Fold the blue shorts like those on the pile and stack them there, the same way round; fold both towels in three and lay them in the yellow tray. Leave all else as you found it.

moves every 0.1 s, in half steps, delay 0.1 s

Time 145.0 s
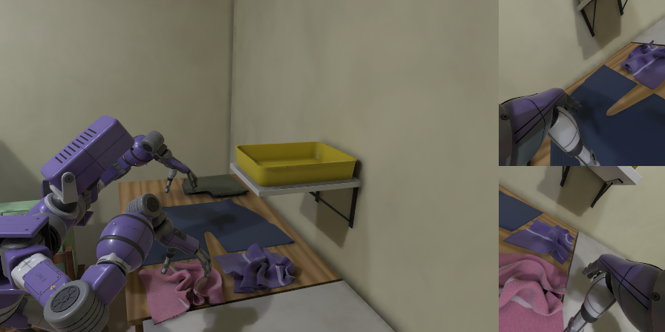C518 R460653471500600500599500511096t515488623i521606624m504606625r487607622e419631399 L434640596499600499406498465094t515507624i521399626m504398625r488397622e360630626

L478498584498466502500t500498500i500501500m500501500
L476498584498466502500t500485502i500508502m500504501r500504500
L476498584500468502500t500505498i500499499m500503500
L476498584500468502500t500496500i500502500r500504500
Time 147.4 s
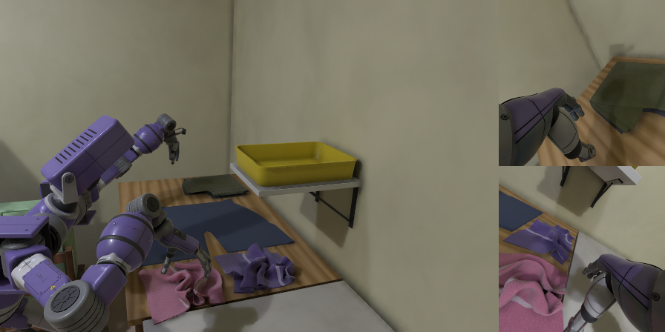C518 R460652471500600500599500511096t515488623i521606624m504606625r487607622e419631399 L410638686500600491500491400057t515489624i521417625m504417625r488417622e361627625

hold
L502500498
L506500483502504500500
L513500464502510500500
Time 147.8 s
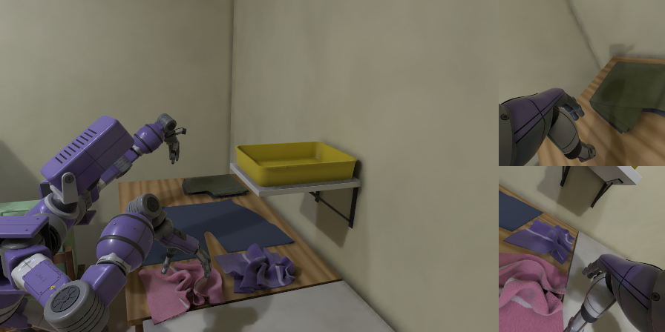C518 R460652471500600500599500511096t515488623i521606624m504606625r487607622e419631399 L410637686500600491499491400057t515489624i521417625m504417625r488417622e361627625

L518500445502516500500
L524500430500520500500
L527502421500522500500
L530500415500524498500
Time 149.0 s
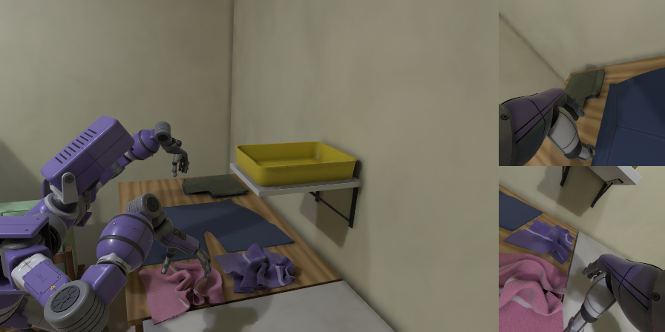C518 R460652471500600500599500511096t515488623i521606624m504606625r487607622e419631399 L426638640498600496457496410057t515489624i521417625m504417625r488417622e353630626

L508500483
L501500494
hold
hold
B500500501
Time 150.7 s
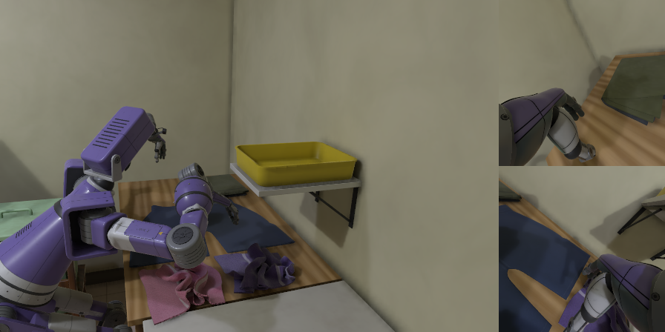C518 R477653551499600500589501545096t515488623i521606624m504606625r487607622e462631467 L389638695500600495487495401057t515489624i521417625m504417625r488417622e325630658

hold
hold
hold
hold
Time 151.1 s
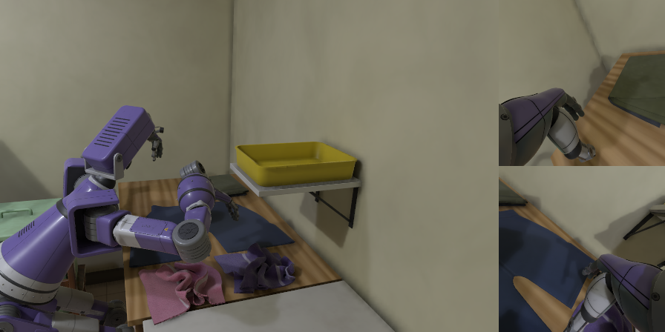C518 R476652555500600500588500547096t515488623i521606624m504606625r487607622e465631474 L385638697500600495489495401057t515489624i521417625m504417625r488417622e321630661

hold
hold
hold
R500508502t500503501i500499501m500499500r500498500 L515504490500506500500
R501518504t500511503i500494502m500496501r500495500 L533510479500514500500
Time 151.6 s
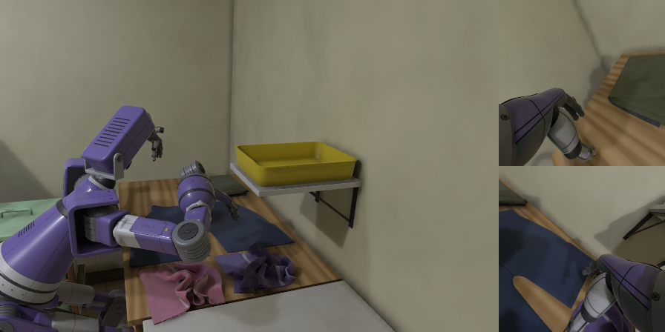C518 R476653556500600500588500547096t515488623i521606624m504606625r487607622e464631473 L386638697500600496489495401057t515489624i521417625m504417625r488417622e322630661

R501528508500502500500t500504501i500496501m500495500 L552516470502520500500
R505534509t500509502i500491502m500496500r500493500 L563520464502524500500
R510538513500504500500t500521502i500485502m500494500 L573524459502528500500
R514538512t500501500i500502499m500497500 L579524458502530498500
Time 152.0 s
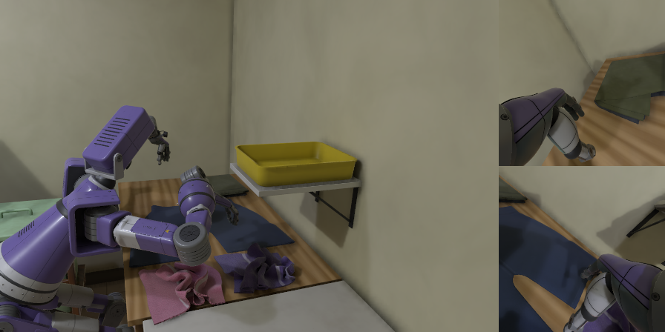C518 R477658557500600500589500546085t515497625i521594627m504601626r488599622e465633474 L397641691499600497474497404057t515489624i521417625m504417625r488417622e325631662

R519538515500504500500t500497498i500503497m500496500r500495500 L581526459502532498500
R524534515t500494498i500505497m500494500r500495500 L579528462502532498500
R529532516500502500500t500503499m500496500r500495500 L581530461502532500500
R531528516500502498500t500504500i500494499m500494500r500495500 L579530464502532500500e543510506
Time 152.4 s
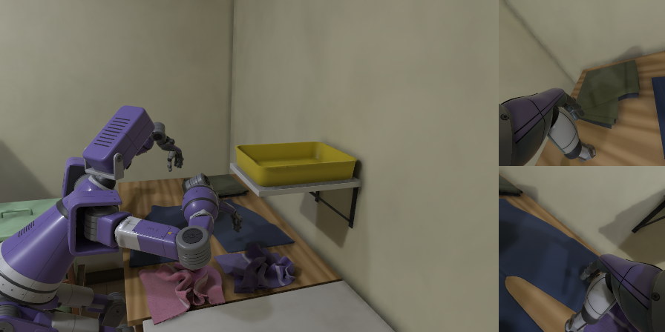C518 R481666560499600500590501543078t515500625i521592626m504595626r488594622e465637476 L413647682499600498452498412057t515489624i521417625m504417625r488417622e334634664

R533526515500504498500t500508500i500497500m500496500r500495500 L580532468502532498500
R535522515t500505500i500497500m500493500r500495500 L579530472502532498500
R539520516502504500500t500502500i500496500r500495500 L581534474502532498500
R545516515t500502500i500497500m500495500r500495500 L582534478500530498500
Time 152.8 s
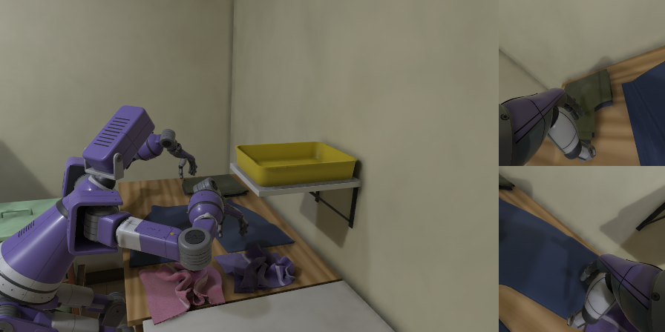C518 R489671563500600500591500542066t515508625i521588626m504588626r488588622e466639479 L430653675499600500433500426057t515489624i521417625m504417625r488417622e344637665

R555512518500504500500i500497500m500495500 L582536480500526500500
R566510522500504500500i500497500 L582538482500524500500
R576510523500504500500t500502500 L580540484500524498500
R585510526502504498500t500511499i500494499m500497499 L580540484500524498500
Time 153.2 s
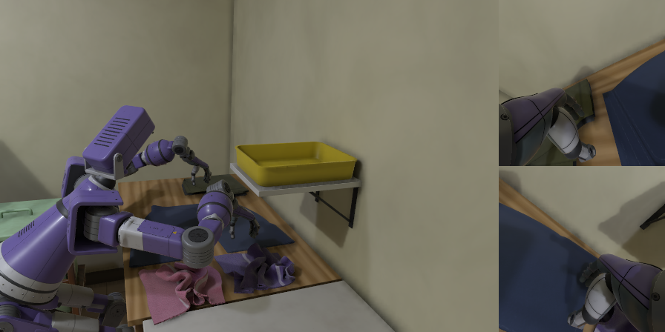C518 R501674568499600500592501539059t515509625i521584626m504583626r488584622e467641483 L447661671499600500420499440057t515489624i521417625m504417625r488417622e357641664

R587508527502504498500t500500499i500499500m500500499 L575538489502522498500
R591506527t500505500i500497500m500499500 L573536489502520500500
R589504527500502498500t500496500i500503500m500502500 L566536494500520500500
R587504525500504498500 L562534495500518498500e544508483
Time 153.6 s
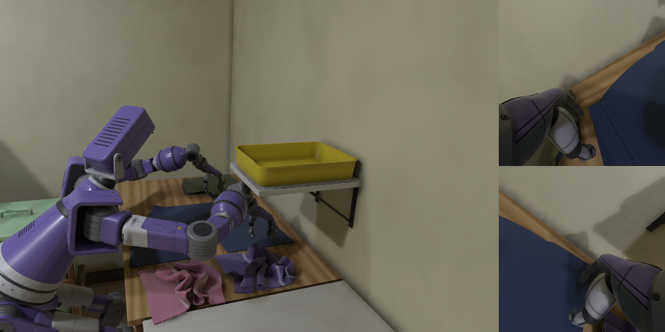C518 R519676573499600500593501537052t515514624i521580625m504582625r488583622e469641493 L463669668499600500412499453057t515489624i521417625m504417625r488417622e369645661

R578502523m500501500 L554530498500516498500e538504484
R569500518 L546524497500514498500
R553500514502502498500 L534518499502510500500
R536500511 L522514501502506500500
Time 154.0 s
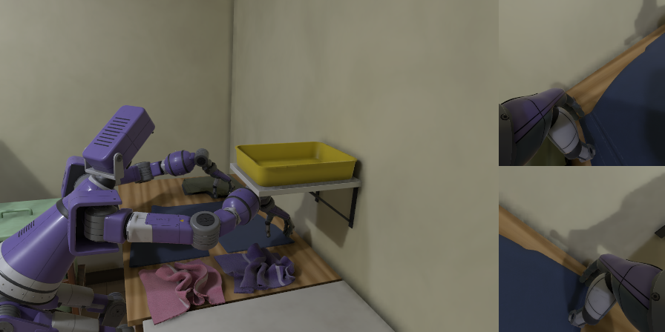C518 R535676577499600500594501535057t515511624i521583625m504583625r488583622e469639506 L474675668500600500407500464057t515489624i521417625m504417625r488417622e378646657

R519498505 L512506500
hold
hold
R500500500
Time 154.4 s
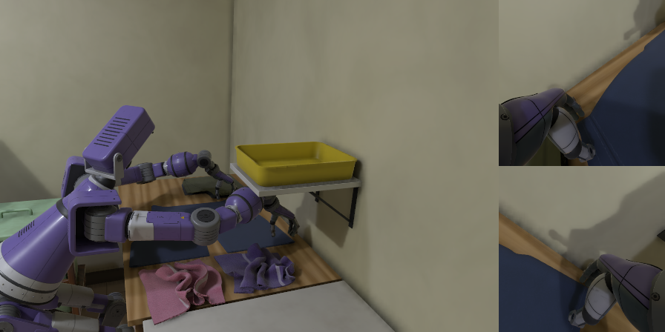C518 R538676578500600500594500535057t515511624i521583625m504583625r488583622e469638511 L476676668500600500406500465057t515489624i521417625m504417625r488417622e381646656

R500502500
R502508500 L500508498
R504516499 L499516496498502498500
R506520499 L499520494
R506518499500502502500 L497518494
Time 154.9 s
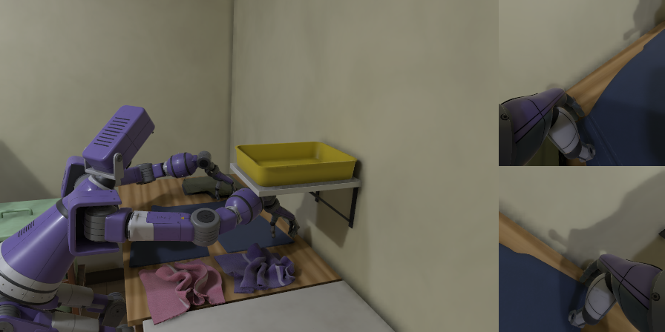C518 R539678578500600500594500535057t515511624i521583625m504583625r488583622e469639511 L476678667500600500406500466057t515489624i521417625m504417625r488417622e380647656

R504512499
R502504500500500500500
hold
hold
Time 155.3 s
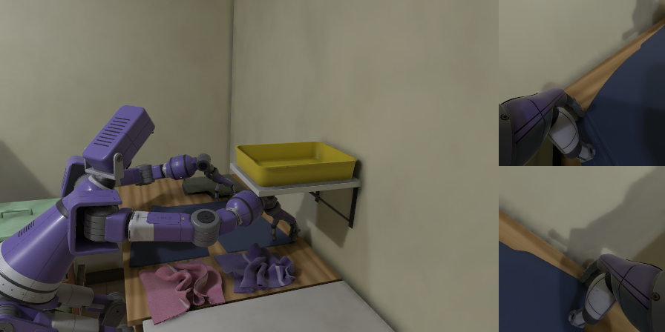C518 R540680578500600500594500534057t515511624i521583625m504583625r488583622e469640512 L476680666501600499406500466057t515489624i521417625m504417625r488417622e379649656

hold
R500504500 L500504500
R500506500 L500506500
R500508500 L500508500
R500506500 L500506500
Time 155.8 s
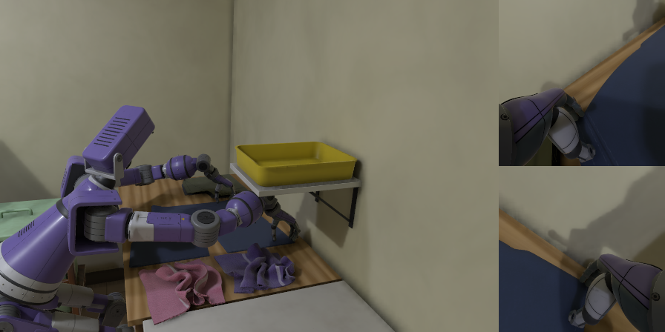C518 R540681578500600500594500534057t515511624i521583625m504583625r488583622e469640511 L476681666501600499406500466057t515489624i521417625m504417625r488417622e379649656

R500506500 L500506500
R500506500 L500506500
R500508500 L500508500
R500510500
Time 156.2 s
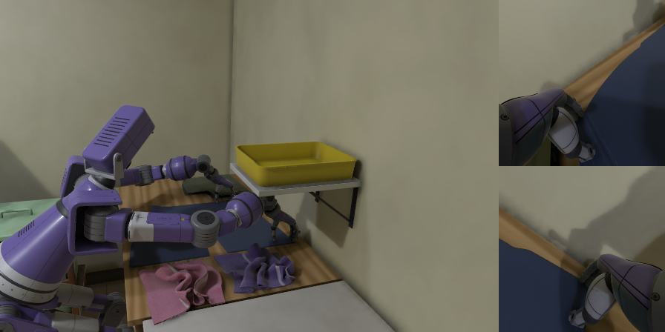C518 R540682578500600500594500534057t515511624i521583625m504583625r488583622e469640511 L476682666501600500406501466057t515489624i521417625m504417625r488417622e379649656

Rt500499500 Lt500501500m500500501
hold
L500508500m499500501
hold
L500510500
Lt500501500m500499500
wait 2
Rt500505500i500497500m500499500r500495500 Lt500495500i500502500m500501500r500505500
Rt501518498i500490499m500495499r500494500 Lt501483498i500509499m500505499r500506500
Rt502529495i500484498m500492499 Lt502471495i500516498m500509499
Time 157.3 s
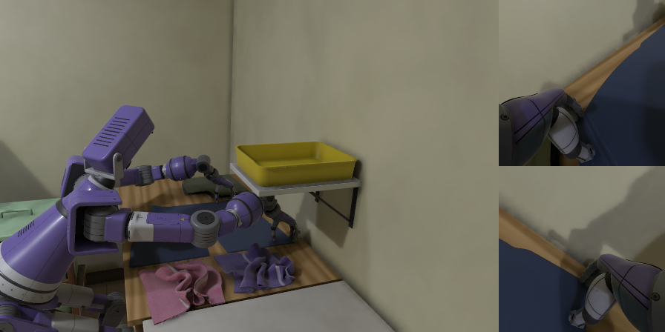C518 R540682578500600500594500534055t515512624i521582625m504583625r488581622e469641512 L476682666501600500406501466056t515489624i521418625m504418625r488419622e379650656

Rt502530494i500484498m500491499r500496500 L500508502t502470494i500517498m500510499r500504500
Rt501520495i500488498m500491499r500494500 Li500513498m500509499r500506500
Rt500504500i500494500m500494500r500491500 Lt500495499i500507499m500507500r500509500
Rt499496503i500498501m500496501r500491500 L500508500t499504503i500503500r500510500
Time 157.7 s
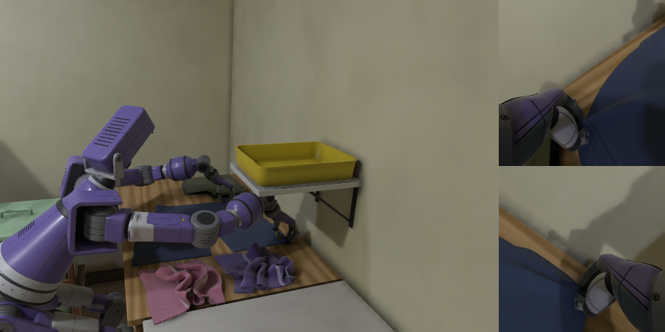C518 R540682578500600500594500534015t517540620i521567623m504573623r488576622e469641511 L476682666501600500406501466015t517460619i521433624m504429624r488424622e379650656

R500508498t499493503r500493500 Lt499507503r500508500
Rt499494502m500498501r500495500 Lt499507503i500500501m500501501r500505500
Rm500498501r500496500 L498508500t499506502m500501501r500504500
Rt499494502i500501501r500499500 L498510500t499506502i500498501m500500501r500501500
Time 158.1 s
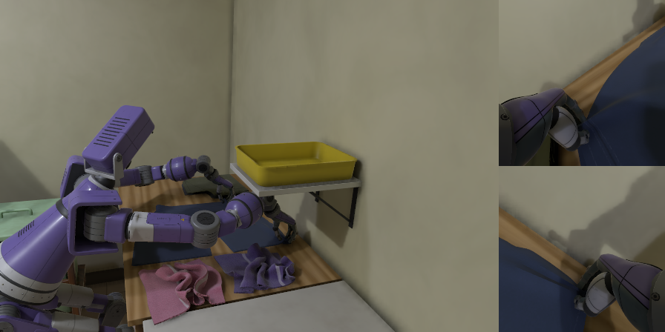C518 R540682578501600501594499534016t516535622i521565624m504569625r488565622e469641511 L476682667501600500406501466016t516465622i521436624m504433624r488435622e379650656

Rt499490502i500505501m500503501r500504500 Lt499509502i500495501m500496501r499495500
Rt499485502i500509500m500507500r500510500 Lt499514502i500491501m500493501r500489500
Rt499484501i500510500m500508500r500511500 Lt500515502i500490501m500492501r500489500
Rt499485501i500508500m500507500 L500510500t500515501i500491501m500492501
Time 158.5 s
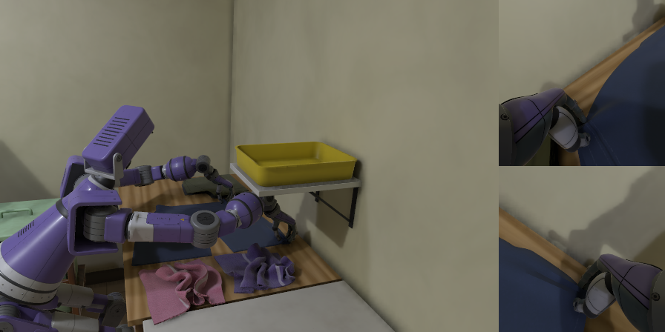C518 R540682578501600501594499534024t516530623i521569625m504570625r488569622e469641511 L476682666502600500406501466024t515470623i521432625m504431625r487431622e379650656

Rt499486502i500503501m499505501 Lt500513501i500493501m500494501r500497500
R500510500t499487502m500502501 Lt500511500i500495500
R500510500t499488501m500499500 Lt501509500m500497500
R500510500t499498501i500499500m500499500r500497500 L498510500t501497500i500502499m500501500r500504500
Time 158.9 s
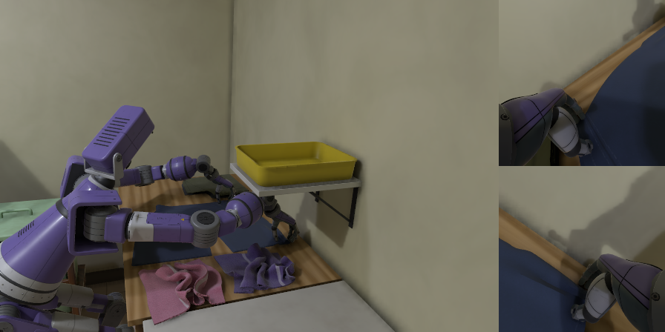C518 R540682578500600501594500534042t515520624i521576626m504578626r488576622e469641512 L476682666501600500406501466043t515482624i521424626m504424625r488424622e379650656

Rt500509499i500495499m500497499r500495500 Lt501483498i500510499m500504499r500506500
Rt500502501i500497500m500498500r500498500 Lt503468492i500519496m500509498
Rt501509499i500494499m500497499r500496500 Lt505457483i499525493m500512497
R502508500t502520496i500489498m500494499r500496500 Lt504468485i499521493m500511497r500503500
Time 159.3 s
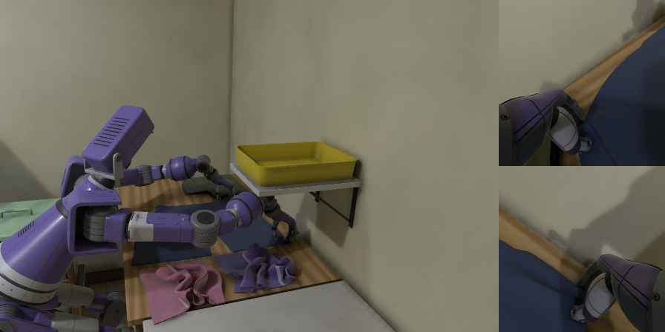C518 R539682578500600500594500534039t515520624i521573625m504575625r488572622e469640512 L476682666501600500406501466024t516469622i521431624m504428624r488429622e379650656

Rt500503500i500499500m500497500r500499500 L500506502t501487495i500512497m500507499r500505500
Rt500509498i500495499m500497500r500496500 L500508502t500495499i500509498m500504500r500506500
Rt501513496i500491498m500494499r500495500 Lt499501502i500506500m500501502r500505500
R500508500t500509498i500492498m500496499 Lt499504503i500503500r500504500
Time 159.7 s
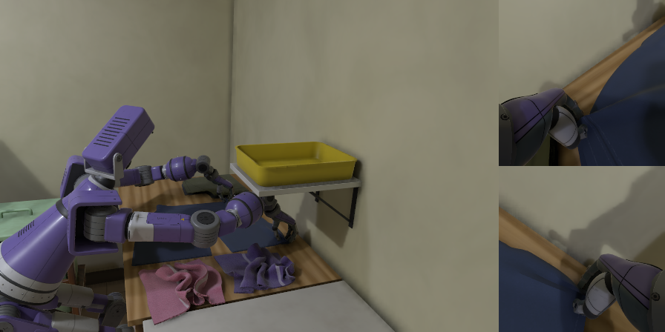C518 R540682578500600500594500534023t516530623i521567625m504571625r488570622e469641512 L476682666501600500406501466003t517455618i521438623m504436623r488434622e379650656

R502508500t500503500i500497500r500496500 Lt499506503i500502500r500504500
R502508500t499497502m500499501r500497500 Lt499505503r500504500
Rt499495502i500501501m500500501r500497500 Lt499505502i500500501
Ri500502501r500499500 Lt499504502i500499501m500499501r500501500
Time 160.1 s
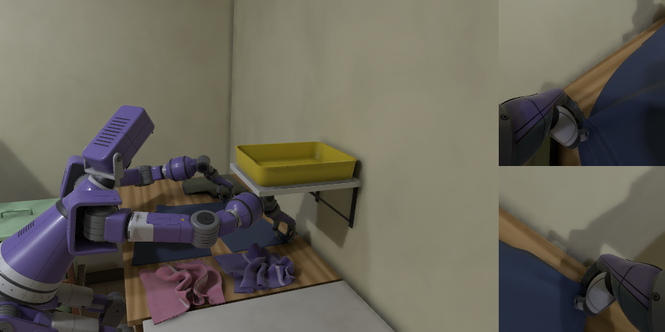C518 R540682578500600500594500534012t517537622i521561624m504567624r488564622e469641511 L476682666502600500406501466008t516461622i521439624m504437624r488439622e379650656

Rt499492502i500504501m500501500r500502500 Lt499508501i500496501m500497501r500496500
Rt498490502i500506501m500502500r500506500 Lt499512502i500493501m500495501r500492500
Rt498489503i500506501r500506500 Lt499512502i500492501m500495501r500492500
Rt498488503 Lt499512502i500493501m500495501
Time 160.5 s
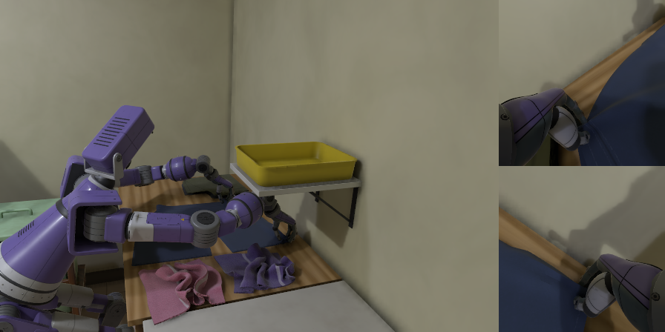C518 R540682578500600501594500534018t516534622i521566625m504568625r488566622e469641512 L476682666501600500406501466017t515467623i521436625m504434624r488435622e379650656

Rt498488502 Lt500510501i500494500m500496501
Rt498488502 L500510500t500510501i501495500m500497501r500499500
Rt498488502 Lt500509501i501496501
Rt499496501i500499500m500501500r500496500 Lt500502501i500498501r500504500
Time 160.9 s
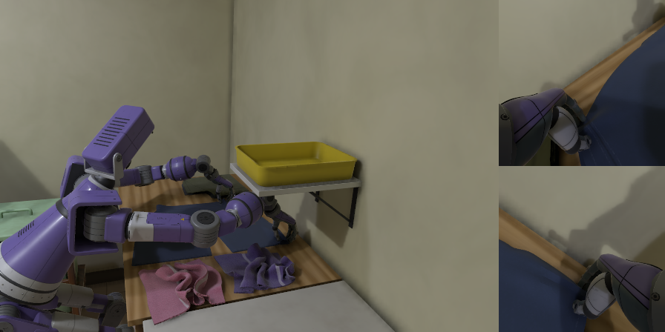C518 R540682578500600501594500534025t515528624i521569626m504569625r488569622e469641512 L476682667501600500406501466029t515474624i521430625m504431625r488431622e379650656

Rt501509498i500493498m500498499r500495500 Lt501485497i499508498m500503499
Rt502521493i500487496m500494498 Lt503469489i499518495m500508497
R500510500t503530488i500483494m500491497 Lt506458479i499525491m500513495
Rt504532484i499482493m500490497r500498500 Lt505468483i500520493m500511497r500502500
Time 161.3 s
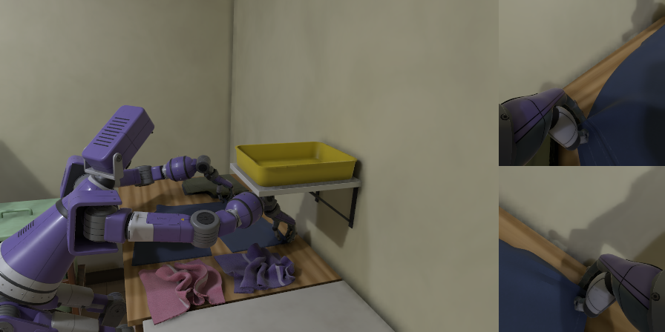C518 R539682578500600500594500534008t516539621i521560623m504565623r488564622e469641512 L476682666501600500406501466005t516457619i521439623m504436623r488435622e379650656

Rt503525487i499485494m500492498r500498500 Lt504476486r500502500
R502506498t503521489i499484495r500497500 Lt503478489r500503500
Rt503517492i500485496m500497500r500496500 Lt502481491i498516494r500504500
R502508498t502511496i500488497m500498501r500496500 L500510500t500487495i498513496m500506499
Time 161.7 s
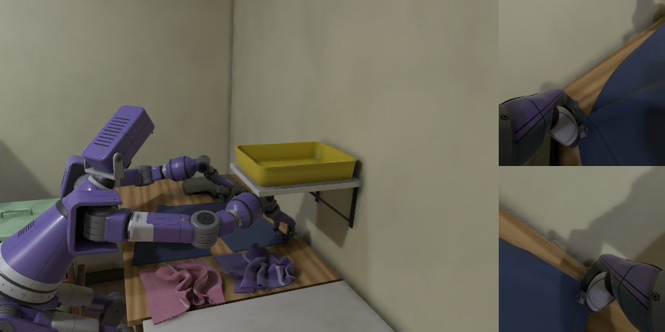C518 R540683578500600500594500534000t516546619i520560624m504558622r488561622e469641511 L476682667501600500406501466001t518454619i522438624m504438623r488438622e379650656

Rt501504499i500492498m500500501r500496500 Lt500495499i499509498m500504500r500503500
Rt500502500i500493498m500500501r500497500 Lt500494498m501505499
Rt500499501i500495499m500501501 Lt500494498r500502500
Rt501505499i500492498m500499500 Lt501484493i499515495m501507498
Rt502514494i499487495m501496498 Lt502476487i499519492m500510496
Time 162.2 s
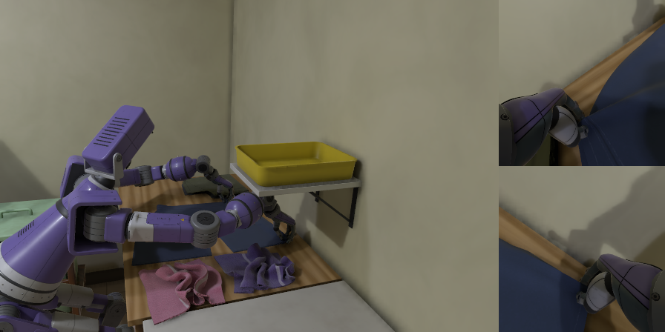C518 R540682578500600501594499534000t516544621i521559625m504559624r488557622e469641511 L476682666502600500406501466002t517456620i521439625m504439624r488441622e379650656

Rt504526486i499480491m501492496 L500510500t503471483i499522490m500511495
Rt504530482i499477489m501491496r500499500 Lt503470482i499523490m500511495r500501499
Rt505530481i499476489 L500510500t503470482i497523490m501512495r500502499
Rt505530481m500491497 Lt502470481
Rt505530481m500491496r500499500 Lt503470481i489518492m501513495r500502500
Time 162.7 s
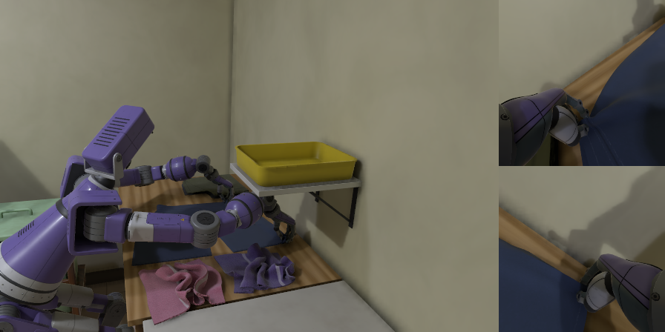C518 R540682578500600501594499534000t516546620i520559625m505557623r488556622e469641511 L476682666502600500406501466000t518454620i531443624m504440624r488443621e379650656

Rt505531481i499474488m500490496r500498500
Li490519491
Li492522490m500514494r500501500
hold
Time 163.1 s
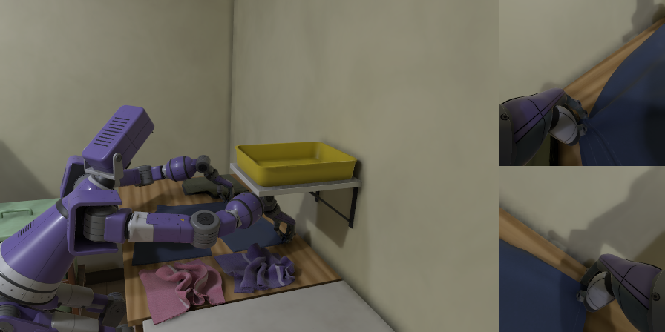C518 R540682578501600501594499534000t516546620i521559625m504556623r488554622e469641511 L476682666501600500406501466000t516453620i527441624m505439625r488445621e379650656

Ri498473488
Rr500499500 Lt506470481i495523489r500501500
Rt505531480 Lm501515494
Rt505532480i498473487m501490495 Li496524489
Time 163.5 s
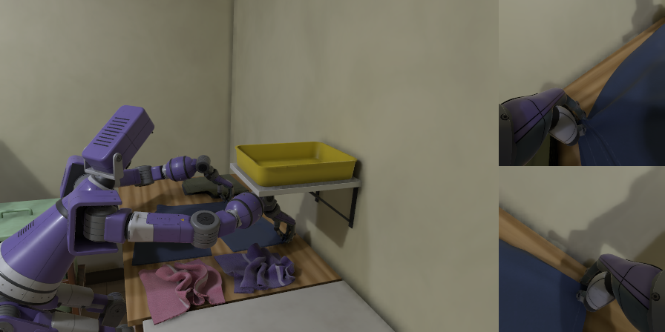C518 R540682578501600501594499534000t516546621i521559625m504556623r488553622e469641511 L476682666502600500406501466000t514453620i523440625m504439625r488445621e379650656

hold
hold
hold
Rr500499500
